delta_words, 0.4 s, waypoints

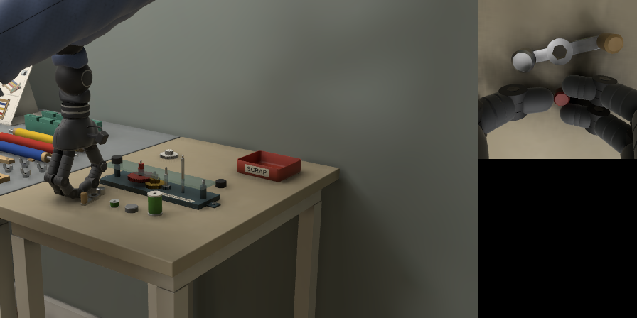R -347 503 1381, -1 100 0, -55 -1 -83, 7, tips 0 -15 158, 15 14 160, -15 14 160. Base. Camera 506, 1 29 96, 100 -2 0

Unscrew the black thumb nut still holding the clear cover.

R right 1 up 6 open 11t500495500i500506500m500506500
